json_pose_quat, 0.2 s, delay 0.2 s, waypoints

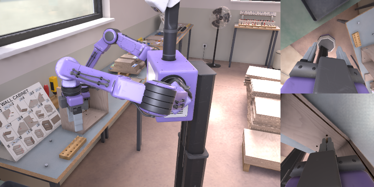R 500 -412 872, 0 0 -100, 33 -94 0, 6. L 461 279 1172, 0 0 -100, 41 -91 0, 67. Base. Camera 319 1097 1663, -11 -90 -42, -99 12 1
{"right": {"position": [0.500, -0.412, 0.872], "rotation": [0.001, 0.986, 0.167, -0.003], "gripper": 0.006}, "left": {"position": [0.461, 0.279, 1.172], "rotation": [0.001, -0.977, -0.212, -0.001], "gripper": 0.067}, "base": [0.000, 0.000, 0.000]}

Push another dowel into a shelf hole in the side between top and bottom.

{"right": {"position": [0.500, -0.410, 0.864], "rotation": [0.000, 0.986, 0.168, -0.002], "gripper": 0.000}, "left": {"position": [0.460, 0.280, 1.172], "gripper": 0.066}}
